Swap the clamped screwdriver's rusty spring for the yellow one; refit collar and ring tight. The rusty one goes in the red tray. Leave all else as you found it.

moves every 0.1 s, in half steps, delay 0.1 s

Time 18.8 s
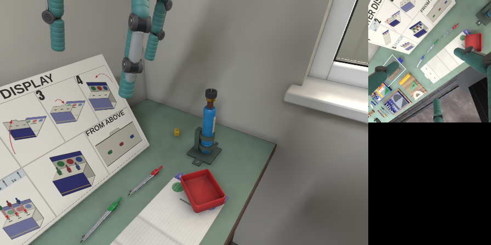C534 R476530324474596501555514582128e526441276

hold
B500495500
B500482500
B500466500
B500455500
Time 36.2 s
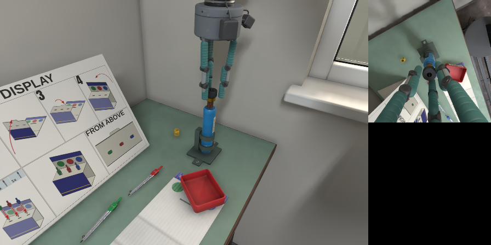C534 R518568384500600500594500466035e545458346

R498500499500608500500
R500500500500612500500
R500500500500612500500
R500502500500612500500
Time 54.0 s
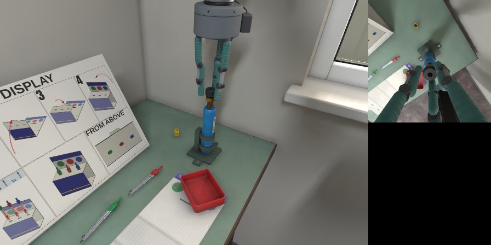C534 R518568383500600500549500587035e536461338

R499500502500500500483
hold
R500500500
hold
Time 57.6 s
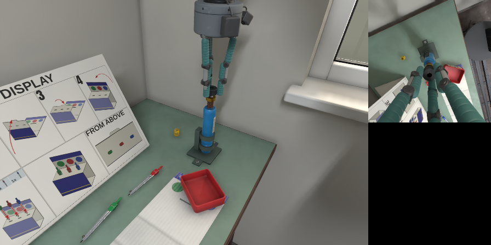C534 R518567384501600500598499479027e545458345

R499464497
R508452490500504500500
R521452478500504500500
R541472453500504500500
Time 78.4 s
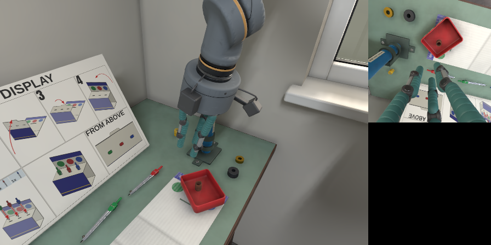C534 R503588356483597517538523410029e532460333

R482498521501496498503
R484500520501498498500
R486500520501498498500
R477500517500496500500e479508488
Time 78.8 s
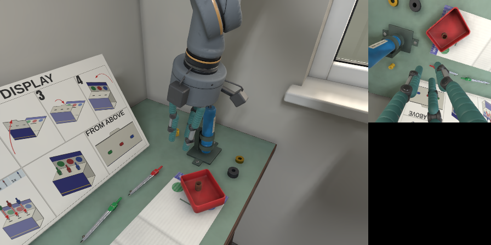C534 R499588360484597516542521412032e527461335

R483500517501496498500e482512481
R493500519499498496500e489512483
R496500522501498496500
R485502541499494496500
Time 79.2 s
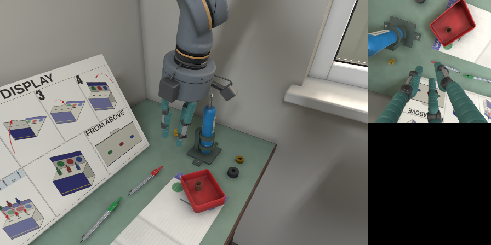C534 R496588364485598515545520413032e523463332

R468502571498490493500
R468502593496488492500
R479502603496486492503
R500500606496484492500
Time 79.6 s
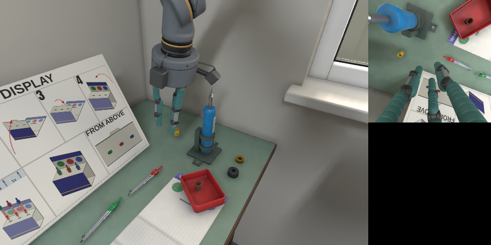C534 R490588383491599511554514417034e522473342

R516500604496484492500
R524516592498484495500
R525540577498484495500
R518564551499488497500
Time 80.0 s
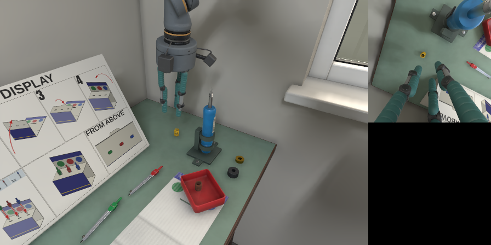C534 R495592402496600506564507424035e526489355

R504580523
R496574505
R496552501
R498528499
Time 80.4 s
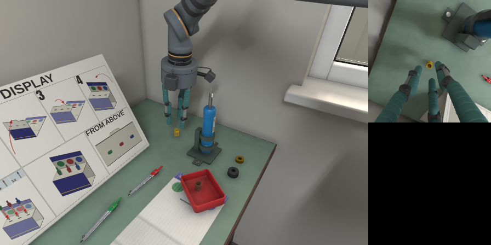C534 R496606405496600505566507425035e526500359

R500512500
hold
hold
R499500502500500500496
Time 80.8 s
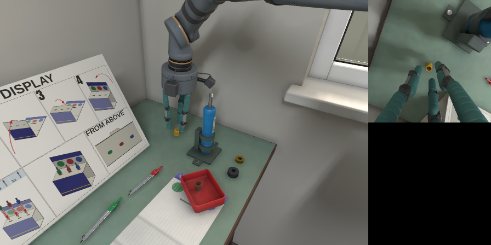C534 R496609405495600506566508425035e526503359

R499514504
R499530504
R499538504
R497532503502500501500
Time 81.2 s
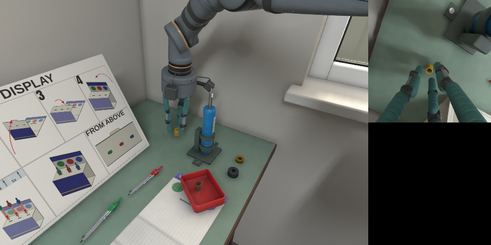C534 R495613406496600506566507425031e526506360

R500520500
R500506500
hold
R500500500500500500479
hold
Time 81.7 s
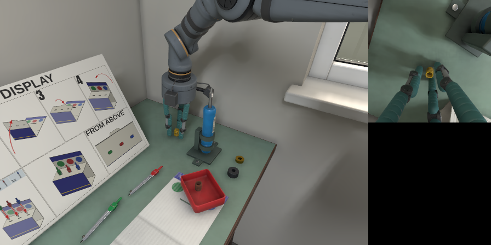C534 R495616406495600507566508425031e526510360

hold
hold
hold
hold
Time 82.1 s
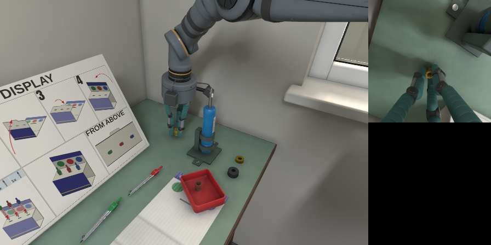C534 R495616406495600507566508425016e526510360

hold
hold
R500500500500500500490
hold
hold
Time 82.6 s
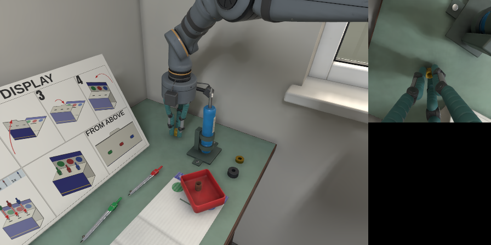C534 R495616406495600507566508425015e526510360

hold
hold
R500482500
R500460500
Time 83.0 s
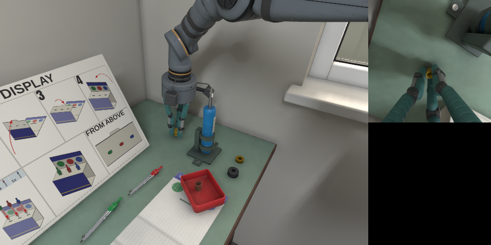C534 R495616406495600507566508425015e526509360

R498432499
R500410500
R500396500
R502392501498502499500
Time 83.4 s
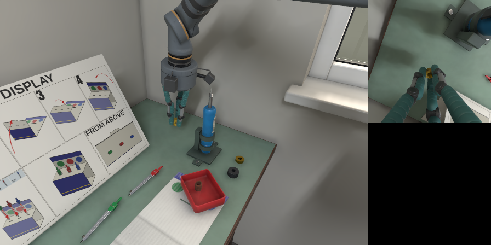C534 R495603406495600507566509425015e526498359

R502392501
R500390500498504499500
R500390500498504499500
R501392496498504499500
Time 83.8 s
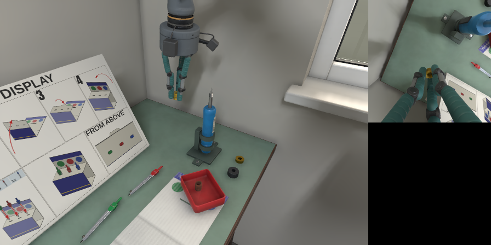C534 R495579406495600507564509424015e529483355

R516398487498506499500
R531410473497506497500
R555442450495504496500
R571474432493504495500
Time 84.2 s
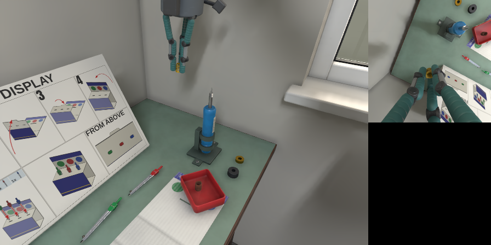C534 R498557403496600507562508422015e533470350

R576492426491504495500e532440452
R573504429490504492500
R552526444
R533542467495502496500
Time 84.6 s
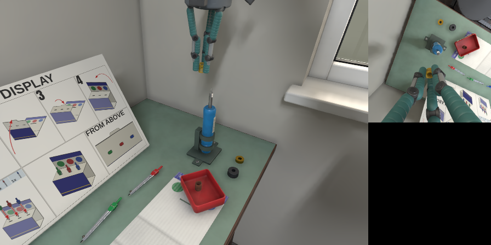C534 R514554388498600502559503420015e541456340

R515546488
R503540497
R500522500
R500506500
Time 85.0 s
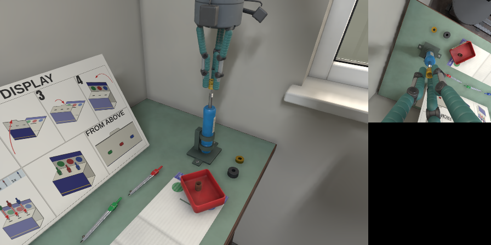C534 R518563384500600500559499419015e541457341

hold
hold
hold
R500504500
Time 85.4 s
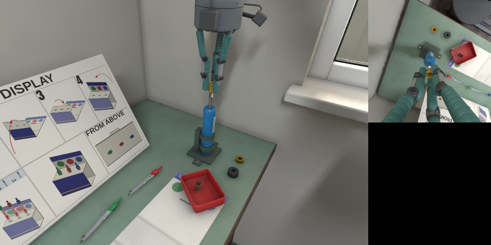C534 R518564384500600500559500419015e540457341

R500508500
R500512500
R500512500
R500512500
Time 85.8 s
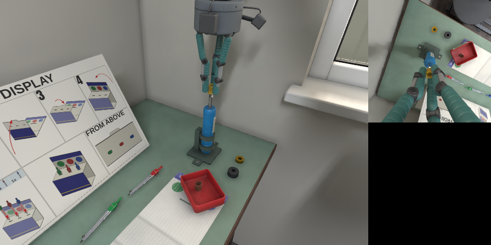C534 R518566384500600500559500419015e540458341

R500510500
R500510500
R500510500
R500510500
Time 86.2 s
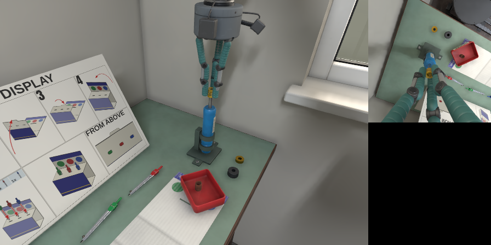C534 R518568384500600500559500419015e540459342

R500512500
R500512500
R500510500
R500510500
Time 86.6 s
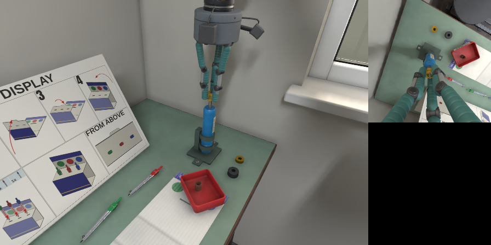C534 R518571384500600500559500419015e539460343

R500510500
R500510500
R500512500
R500512500
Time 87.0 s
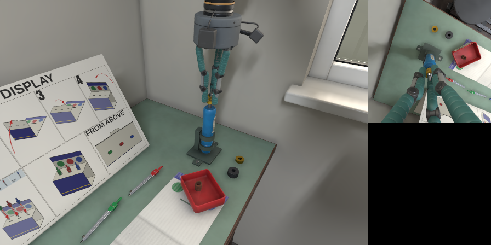C534 R518573384500600500559500419015e539461344

R500510500
R500510500
R500510500
hold
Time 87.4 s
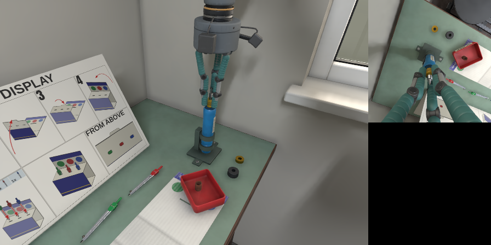C534 R518576384500600500559500419015e538462345

R500502500
hold
hold
R500500500500500500515
hold
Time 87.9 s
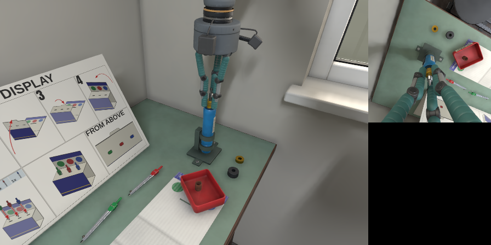C534 R518576384500600500559500419015e538462345

hold
hold
hold
hold
R500490500
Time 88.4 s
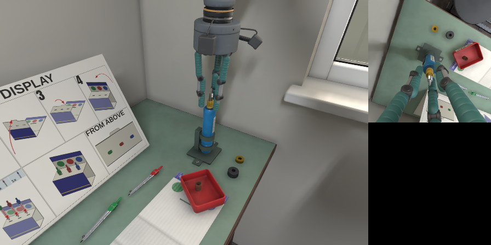C534 R518576384500600500559500419030e538462345

R500472500
R500450500500502500500
R500426500500504500500
R517424495500504500500
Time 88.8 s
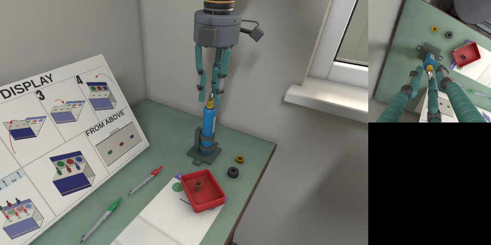C534 R518570384500600500558500419030e539459343

R543440486500504500500
R572470477498504499504
R592498470498504499500
R589532471498504499507
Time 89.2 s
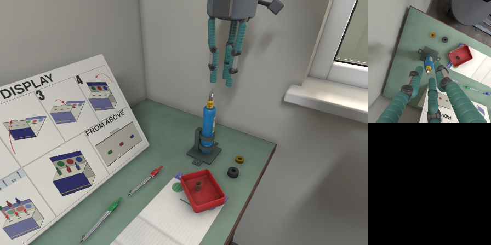C534 R529558380500600501556500417033e550449335

R568564476498504499500
R542592485498504499500
R517606495501504498500
R503610499501504498505
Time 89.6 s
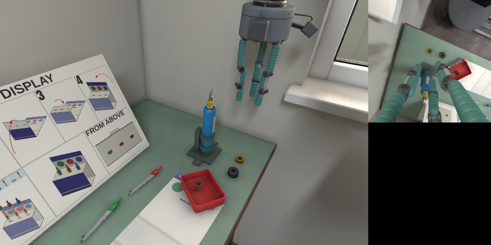C534 R542570376499600500553500415037e553451340

R498608499500504500500
R498606499
R500604500502502501500
R499586502
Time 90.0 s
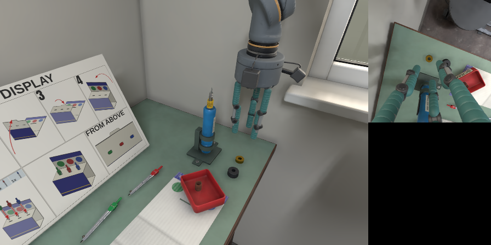C534 R542594375500600499551499414042e549466354

R497560501
R497534501
hold
R500502500
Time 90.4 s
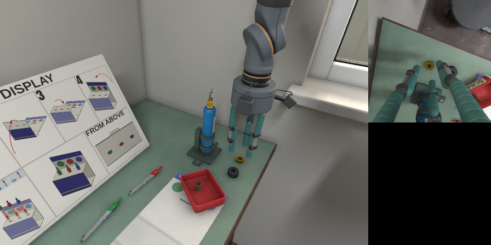C534 R542608376500600500551500414042e547478361

hold
hold
R500518500500500500494
R500538500
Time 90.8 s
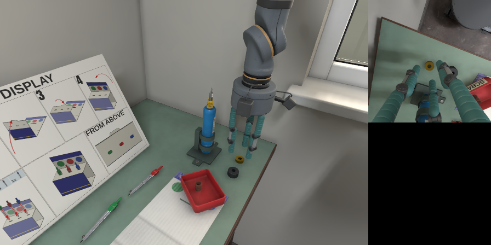C534 R542609376500600500551500414042e547478361

R499544502
R499536502
R500520500
R500506500
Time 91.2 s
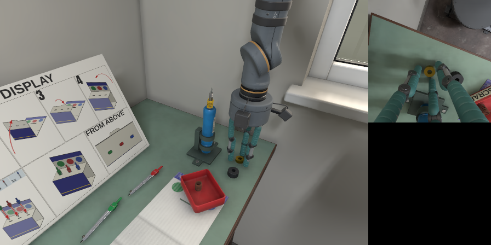C534 R542618376500600500551500414036e546486364

hold
R500500500500500500481
hold
hold
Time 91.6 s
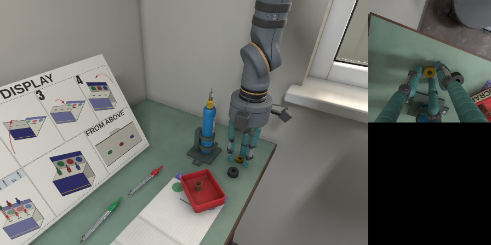C534 R542618376500600500551500414033e546486364

hold
hold
hold
hold
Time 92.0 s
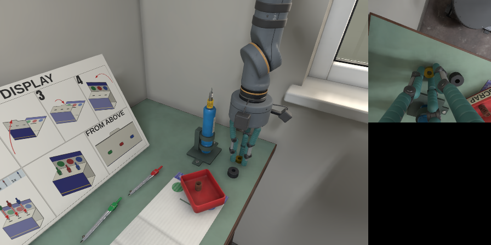C534 R542618376500600500551500414023e546486364

R500500500500500500490
hold
hold
hold
hold
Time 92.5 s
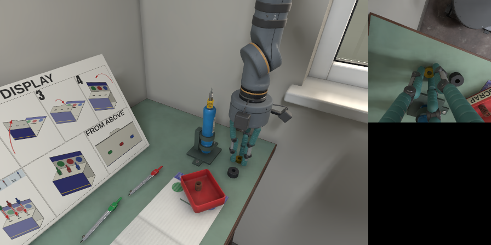C534 R542618376500600500551500414023e546486364

R500484500
R500464500
R500438500
R500418500
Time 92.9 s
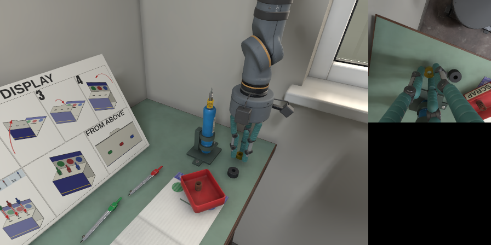C534 R542610376500600500551500414022e546479361

R500404500
R501398498498498499500
R501396498498496499500
R502398501498494499500
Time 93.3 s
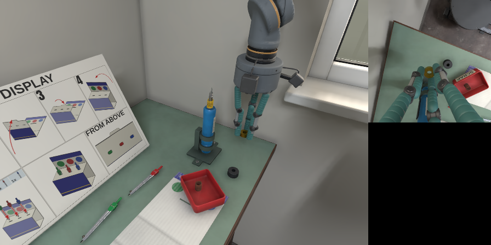C534 R542588376500600501552501414022e550462350

R502398501498494499500
R497398501498494499500e513448435
R490400503500494500500e509458440
R478404507501492498500
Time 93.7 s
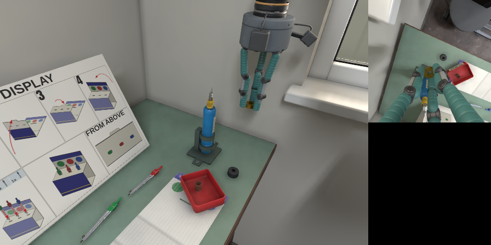C534 R541566376499600501556501417022e553450337

R451428516499492497500
R425458526498492499500
R407484532498492499500
R410504531500494500500
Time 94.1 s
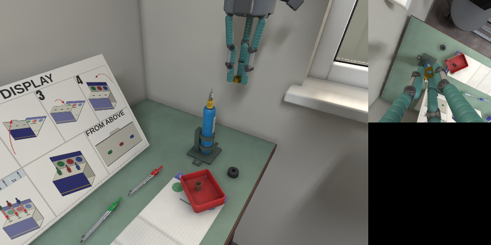C534 R527555381501600500561499420022e547450336

R435528521501496503500
R466542511
R487544506
R497536501
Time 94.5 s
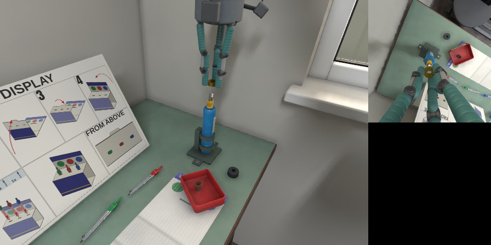C534 R518562384500600500562499422022e541456340

R500520500
hold
R501500498
hold
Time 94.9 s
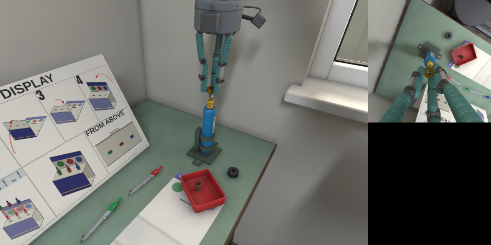C534 R518565384500600500562500422022e540457341

hold
R500504500
R500508500
R500510500
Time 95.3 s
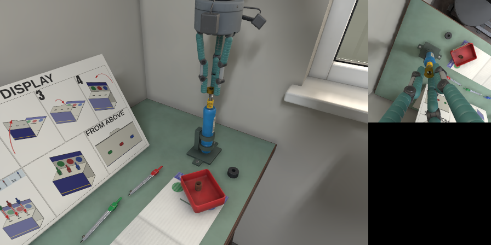C534 R518566384500600500562500422022e540457341

R500508500
R500508500
R500510500
R500510500
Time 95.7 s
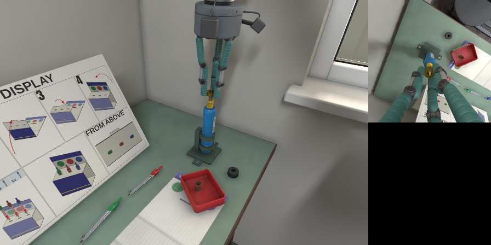C534 R518568384500600500562500421022e540458342

R499508502
R500508500
R500510500
R499500502
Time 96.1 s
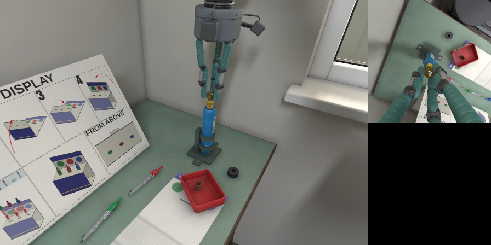C534 R518569384500600500562501422022e540459343

hold
hold
hold
hold
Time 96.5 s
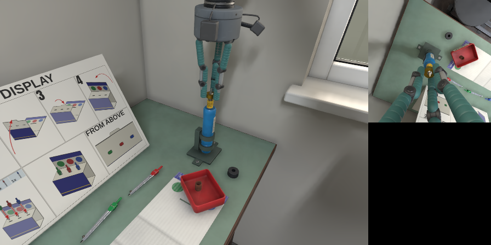C534 R518569384500600500562500422022e540459343

hold
R500500500500498500500
R501502498500486500500
R499504496500472500500
R501504498500466500500
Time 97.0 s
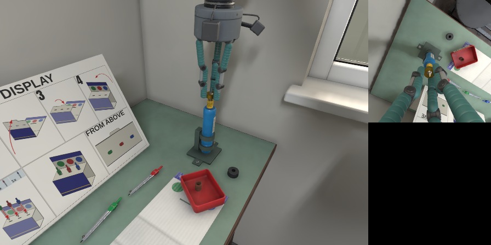C534 R518569383500600500568500426022e540459343

R503504503500466500500
R501504504500488500500
R495502502500516500500
R495500502500534500500
